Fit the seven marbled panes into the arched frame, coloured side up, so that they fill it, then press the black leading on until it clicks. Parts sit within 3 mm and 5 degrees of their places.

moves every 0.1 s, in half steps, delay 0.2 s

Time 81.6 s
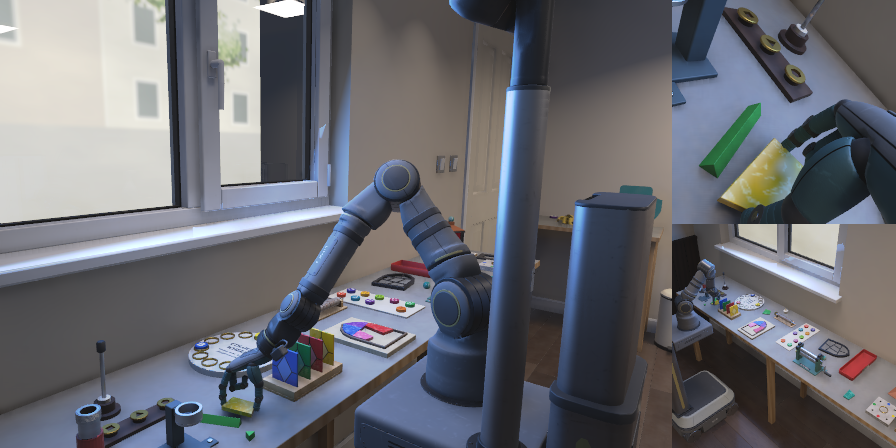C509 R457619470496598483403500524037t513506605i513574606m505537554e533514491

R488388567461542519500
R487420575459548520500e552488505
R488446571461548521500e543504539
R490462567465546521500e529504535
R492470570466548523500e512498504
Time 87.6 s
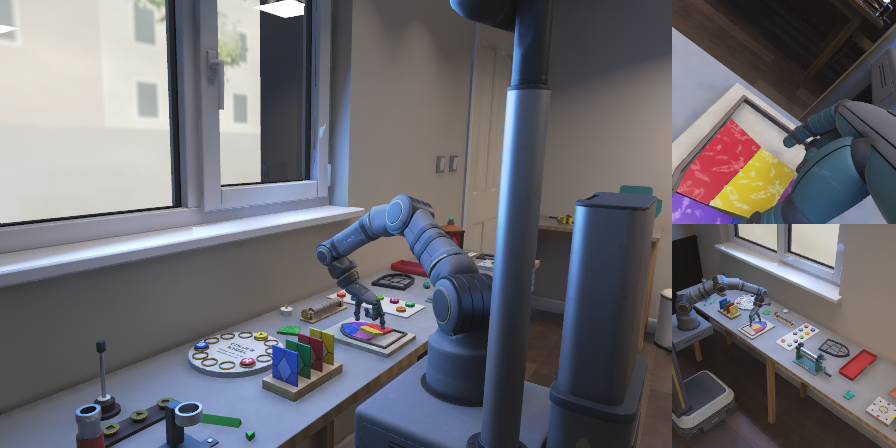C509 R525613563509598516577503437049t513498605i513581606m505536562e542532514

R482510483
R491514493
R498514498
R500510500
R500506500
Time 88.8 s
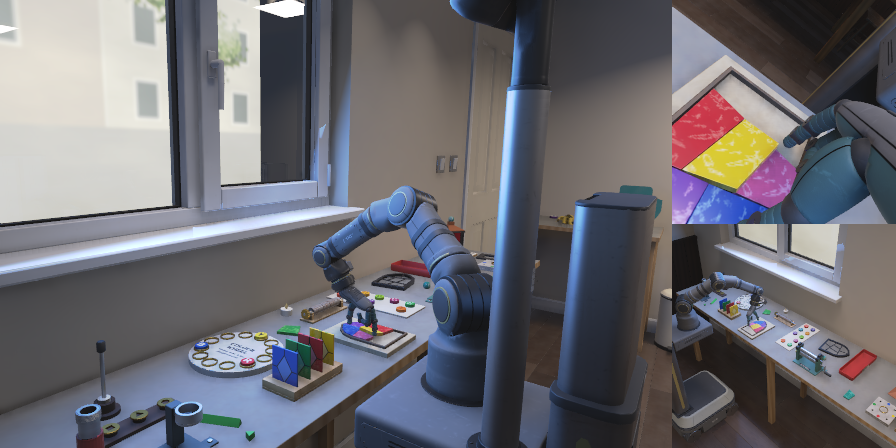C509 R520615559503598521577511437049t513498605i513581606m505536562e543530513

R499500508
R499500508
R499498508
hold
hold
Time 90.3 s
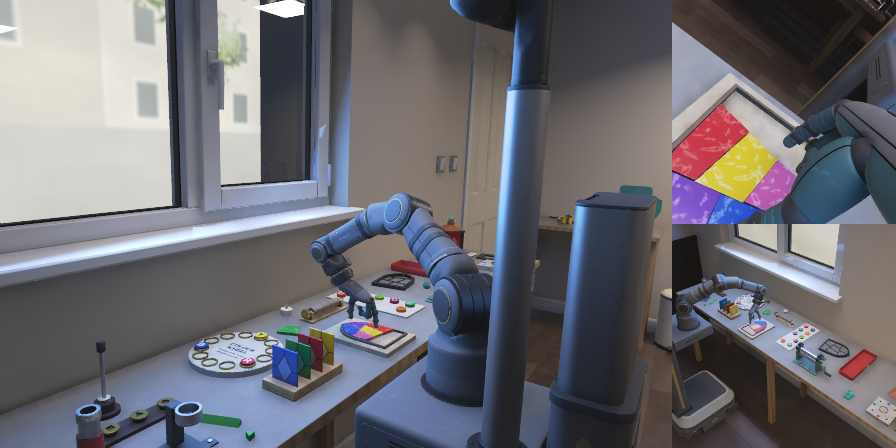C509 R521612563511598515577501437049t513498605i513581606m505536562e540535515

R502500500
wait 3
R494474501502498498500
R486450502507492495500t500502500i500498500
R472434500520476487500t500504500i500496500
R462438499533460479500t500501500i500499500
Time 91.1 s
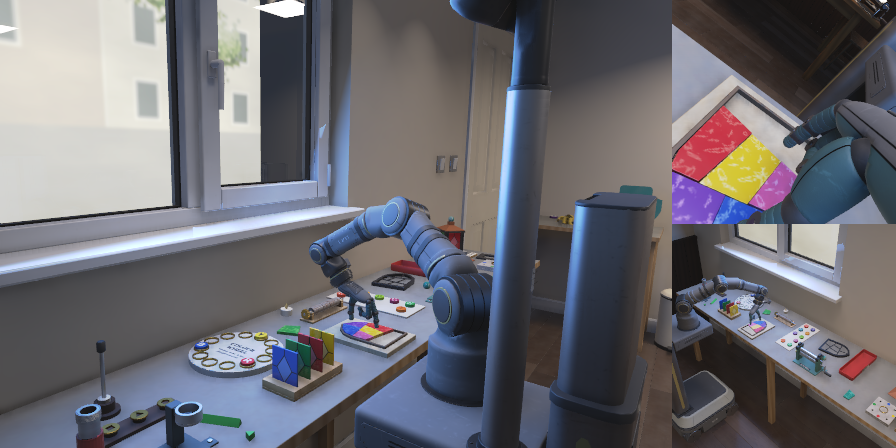C509 R521611563512598515578500437049t513498605i513581606m505536562e539535514

R454450497544448474500t500505500i500496500m500500499
R452460499548440475500t500501500i500499500m499500500
R452470499552436479500t500503500i500497500
R454478499551432485500t500508500i500492500m500500498
R455484502548430491500t500501500i500499500m501500500
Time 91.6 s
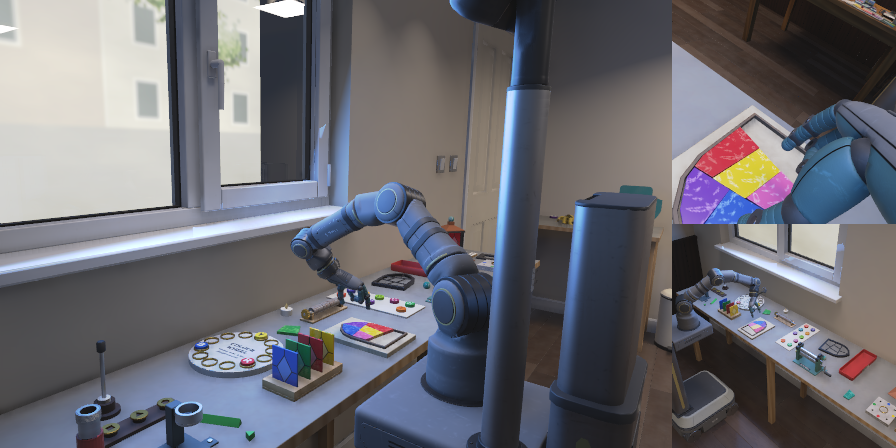C509 R513600564516588544593501464042t513502605i513577606m505536562e534524504

R455488504545426496500t500497500i500503500
R455492504540424502500
R455496506536422505500m500500501
R455500506529420506500
R452504509523416507500
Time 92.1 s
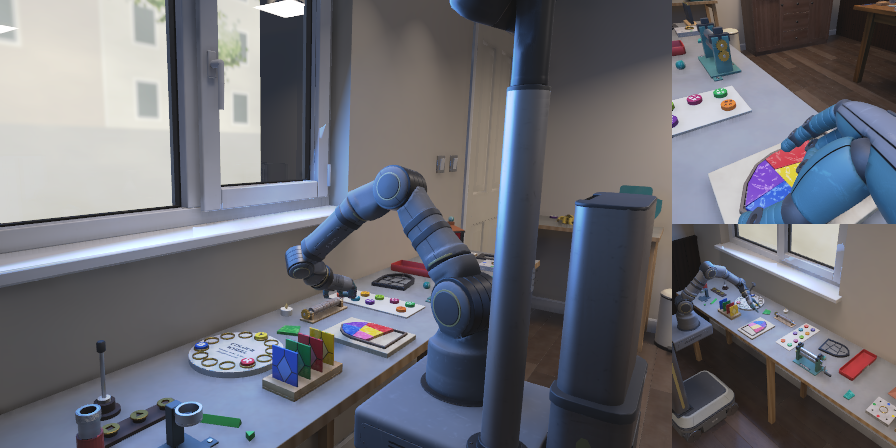C509 R503596565489568573599501515042t513502605i513577606m506536562e534515494

R450510509515414508500
R450514511507414505500
R450520513500414500500
R449526515495414495500
R449536517492416489500
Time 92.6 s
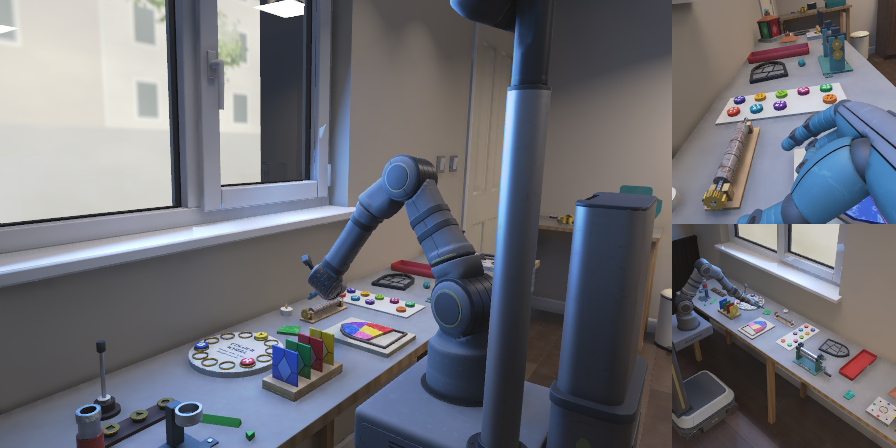C509 R491597567444556561573500568043t513501605i513577606m506536562e539511491

R449548515490420484500
R455560516493432481500
R464570513494446483500
R476568513498466488500
R485560508
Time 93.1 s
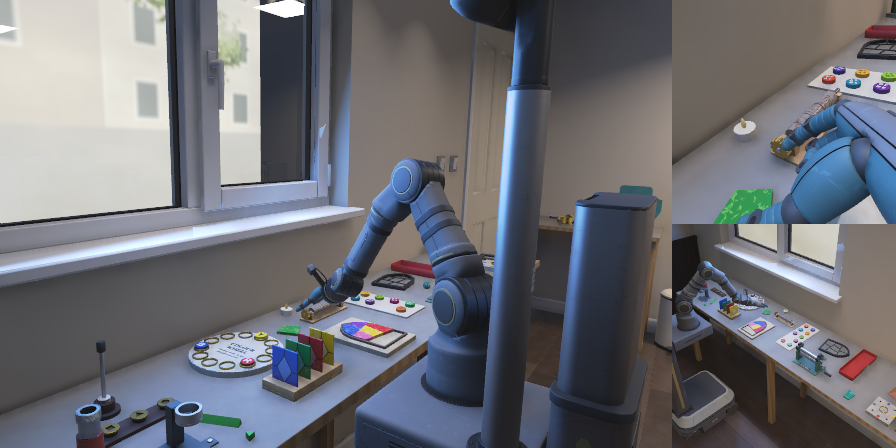C509 R480607568427565520527500596043t513501605i513577606m506536562e543517501

R491538505500492498500
R497520504
hold
hold
hold
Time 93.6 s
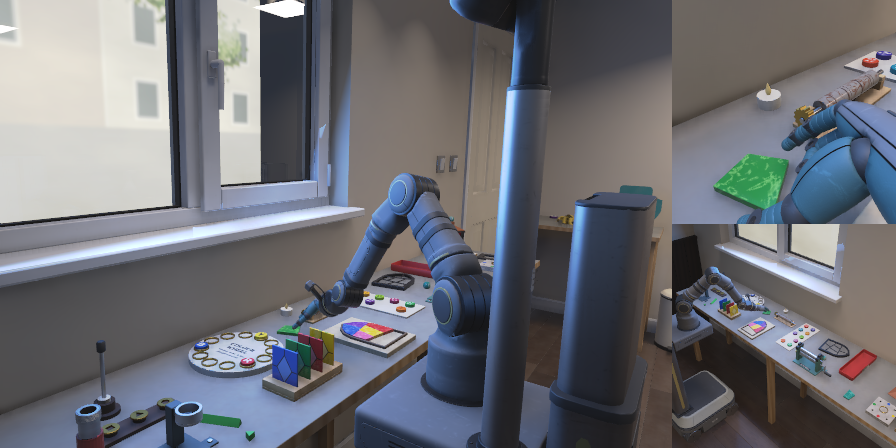C509 R478616569428568511515500599043t513501605i513577606m506536562e542522507

R493496505
R486496510
R477498517
R475502523
R475512523
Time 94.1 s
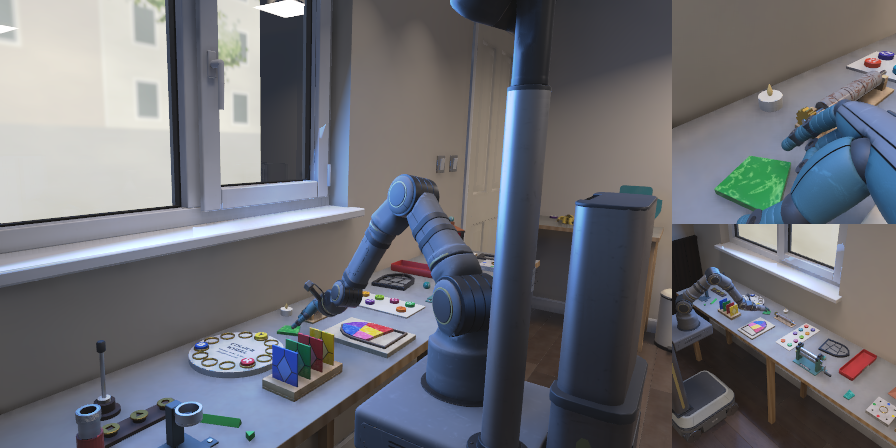C509 R476616570428568511515500599043t513501605i513577606m506536562e541523507

R477524517
R484530512
R493534507
R497528504
R500522500
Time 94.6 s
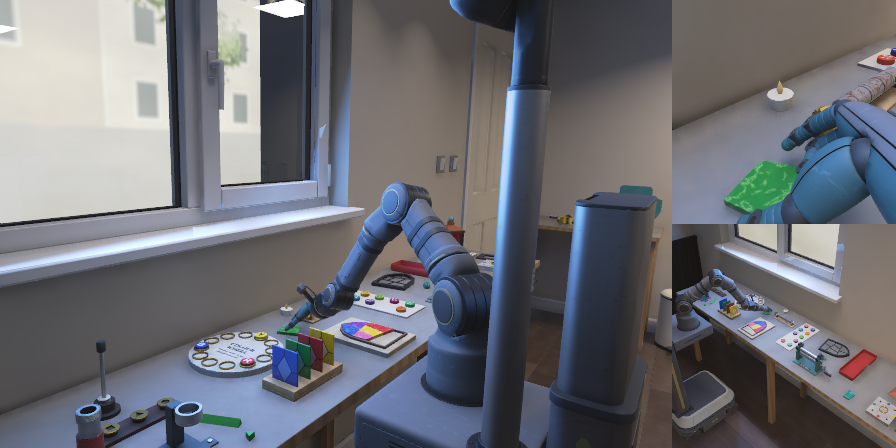C509 R472620573428568511515500599043t513501605i513577606m506536562e538528510

R500512500
hold
hold
Rt500502500i500499500
R500500500t500504500i500497500
hold
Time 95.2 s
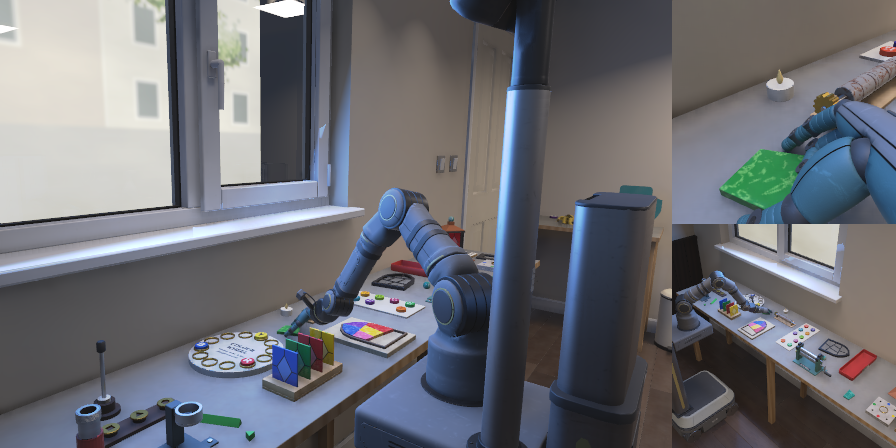C509 R472623573428568511515500599039t513504605i513575606m506536562e538530511

Rt500504500i500497500
Rt500503500i500497500
R500500500t500503500i500497500
Rt500503500i500497500
Rt500503500i500497500
Rt500503500i500496500
Rt500503500i500501500
Ri500498500
Rt500508499i500492499m500500498
Rt501512499i501486499m500500497
hold
Rt500515498i501485498m500500497
Rt501515498m500500497
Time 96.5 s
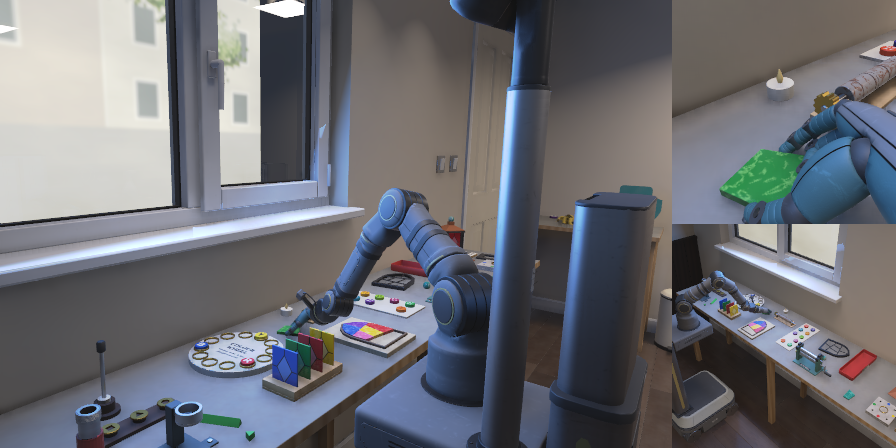C509 R472623573428568511515500599030t513510604i513569605m506536559e538530511

hold
Rm500500497
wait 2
R498496500m500500498
R494494499
R490494499
R488490498m500501499
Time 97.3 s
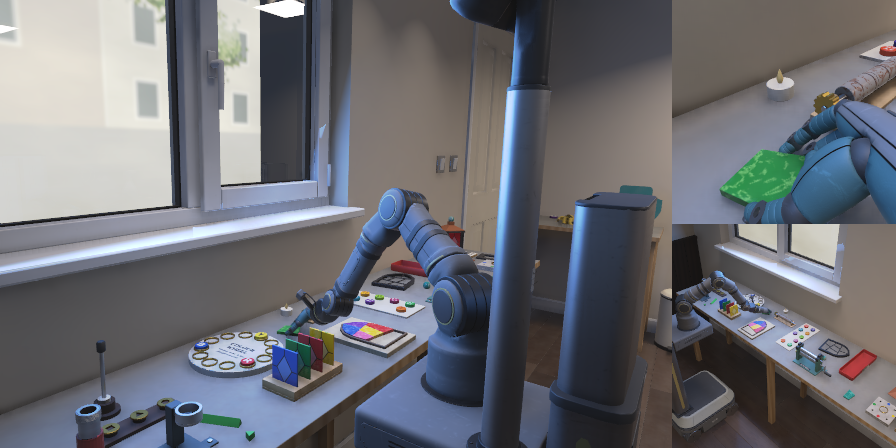C509 R472623573428568511515500599030t513510604i512569605m506536554e537530511

R489472490500502500500
R493448481500510500500
R512434469500530500500e481440437
R534432460500554500500e471434419
R557444456500572500500
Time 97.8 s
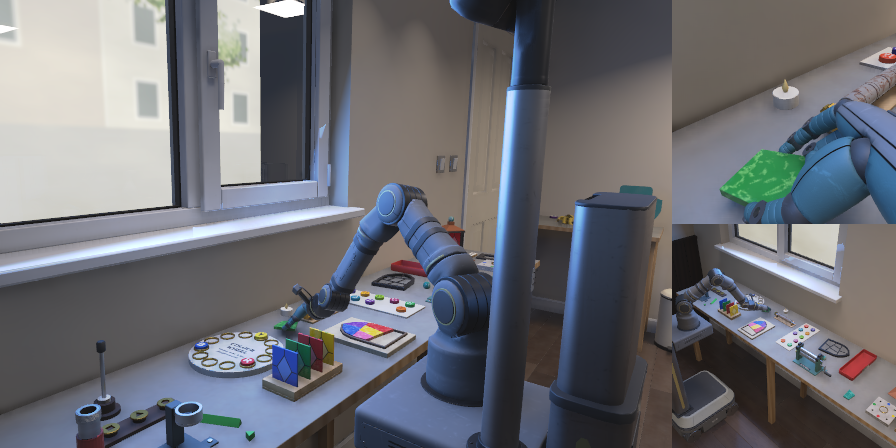C509 R470616571428568515520500598031t513510604i512569605m506537553e535525505

R571456456500582500500
R579468459500586500500
R580476461500588498500
R582484463498588498500
R582488463498588498500
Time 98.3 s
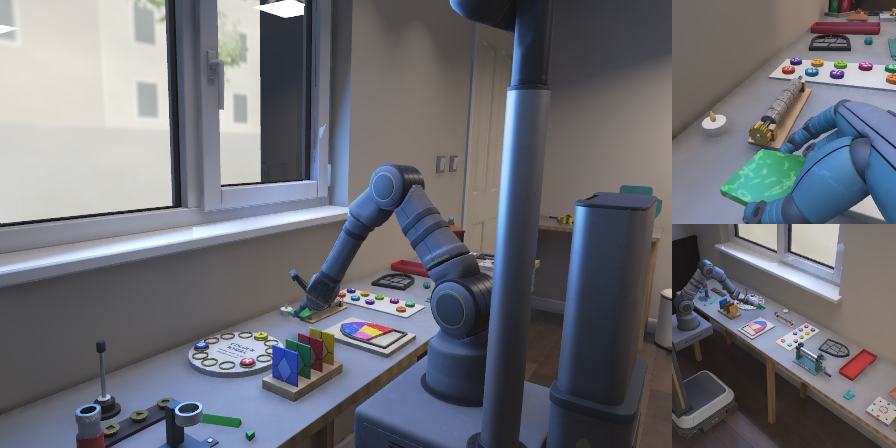C509 R484607564446567550568500573031t513510604i512569605m506537553e531515491

R582492465496588497500
R582496467498588498500
R579498469498588498500
R581502471498588500500
R581506471498588500500
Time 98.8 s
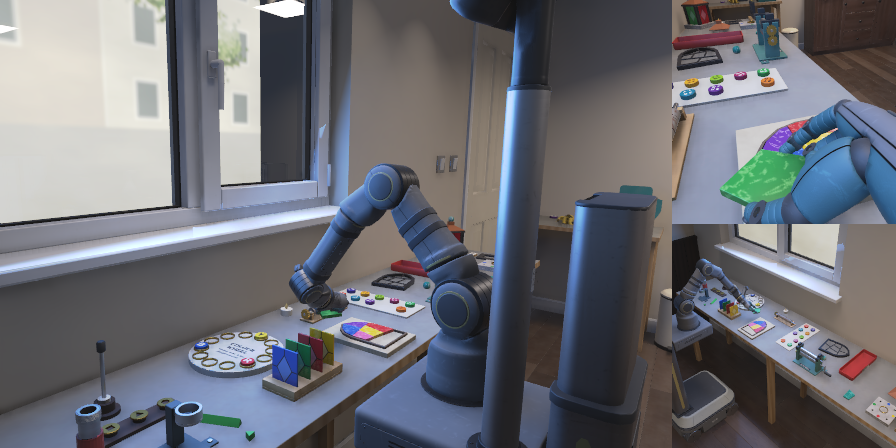C509 R502605558485568572598500520031t513510604i512569605m506537553e528517490

R583508474498588500500
R584514476498588498500t500515498
R584520480500584500500
R578528481500576500500
R569534484500564500500
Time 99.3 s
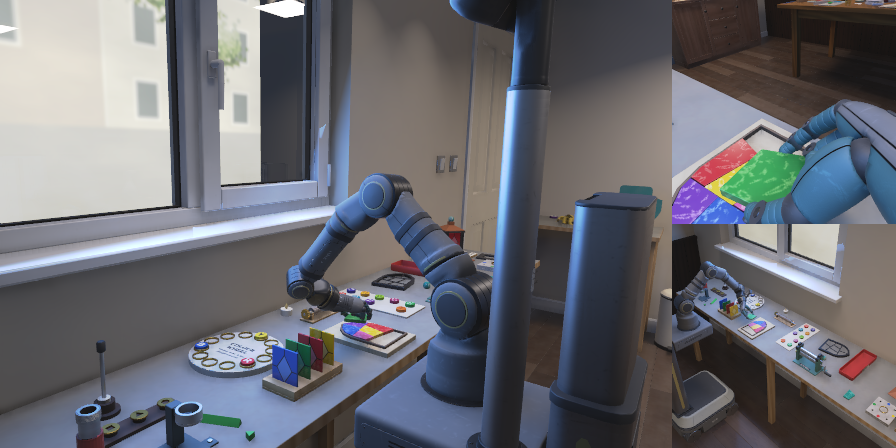C509 R520607553529568567592500460031t513510604i512569605m506537553e526522496

R552540487500544500500
R535542493500526500500
R521530497
R508516499498506500500
hold
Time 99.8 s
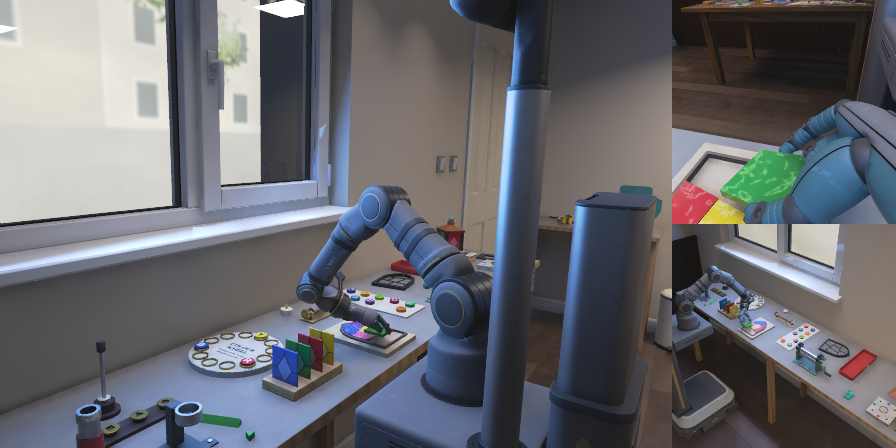C509 R531614550548568555575501434031t512510604i512569605m506537553e526528502

hold
R500500500500500500500
hold
R502502500
R504506501502500500500
R504512501
R502514500
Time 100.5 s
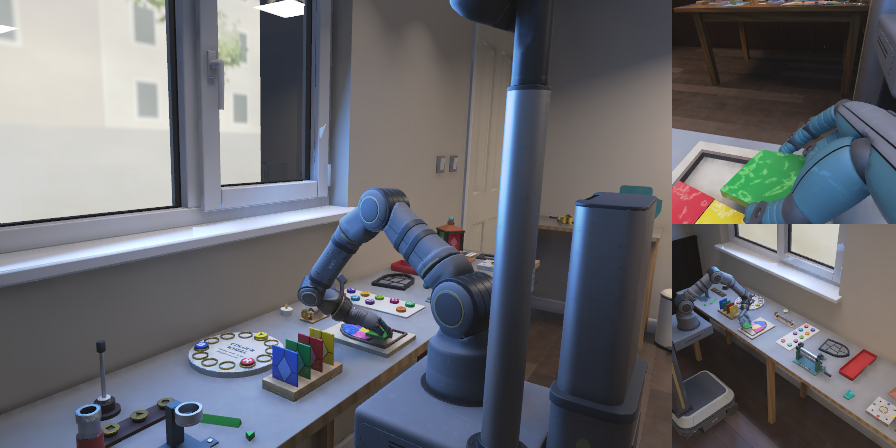C509 R532615550549569554574500433031t512510604i512569605m506537553e526529503

R500512500t500507500i501493500
R500508500t501500500i500499500
Rt500499500i500501500
R500502500t500499500i500502500
Rt500498500i500502500
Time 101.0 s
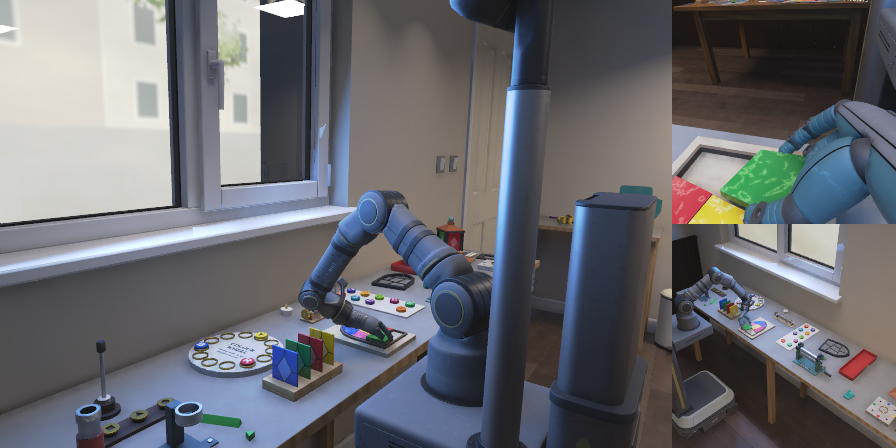C509 R532618550549568555574501433032t513509605i512570605m506537553e526530503

Rt499497500i500502500
Rt499495500i500503500
Rt499495500
hold
Rt499497500
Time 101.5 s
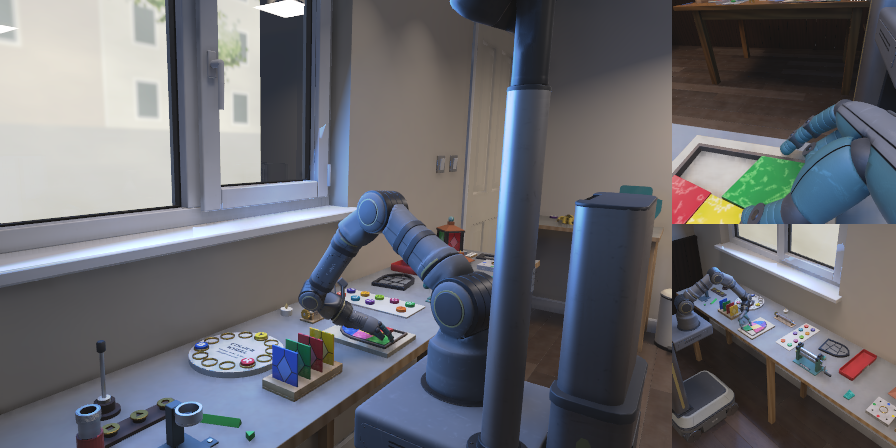C509 R532618550548568555574501433037t513506605i512573605m506537553e526530503

Rt499498499
R502496502
R503474505
R508448511500496498500t500503500i500499500m500499509
R519428537502482498500t501505501i501496500
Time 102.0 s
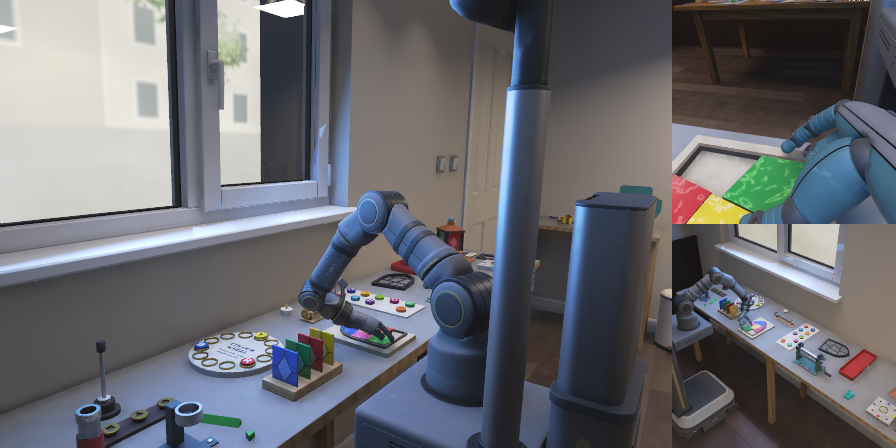C509 R532617550548568555574501433041t512502604i512574605m506537553e526530503

R531426567505466497500t501503501i501499500
R543440595507450495500
R551458606507438495500i500501500
R561478608509430495500
R568492601509424495500
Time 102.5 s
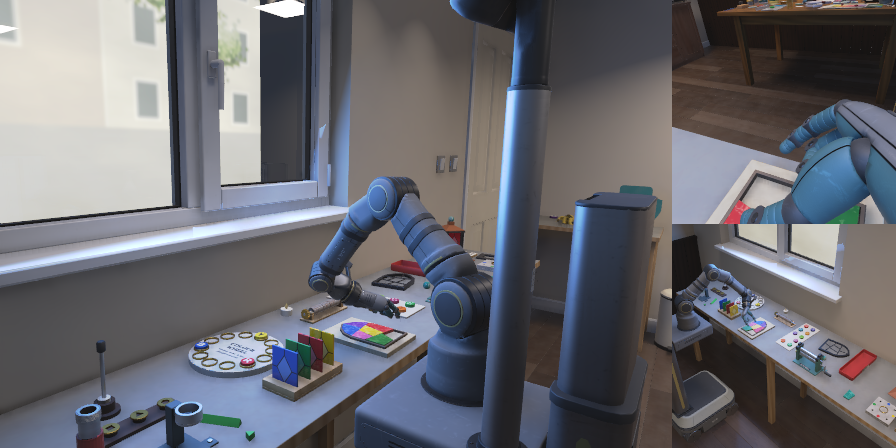C509 R538604564535566567588501453037t513505605i513573605m506536562e532521500

R574506588508420497500
R578514574506418499500
R581520554504420499500
R579526538502422500500e557486508
R578532519500422500500e574492519
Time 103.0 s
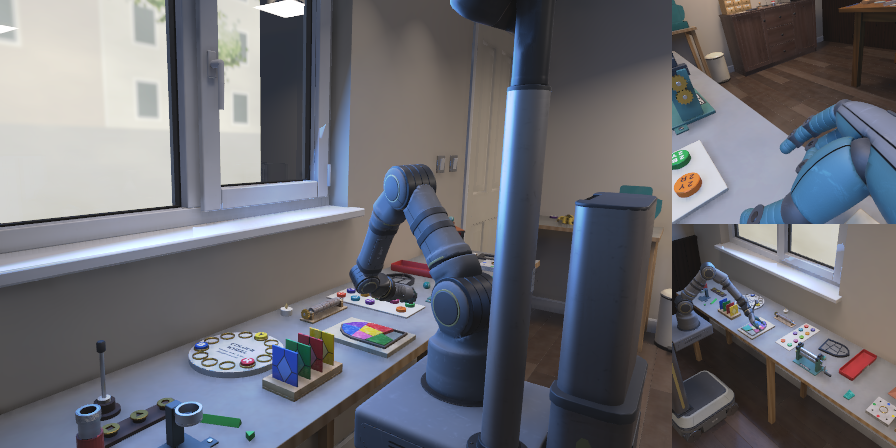C509 R552604583496560580600500506037t513506605i513573605m506536562e540515498

R576536505498424502500e601498527
R574538491496424501500e619504527
R570540480496424501500e624512524
R563538473496430501500
R553538469498438502500
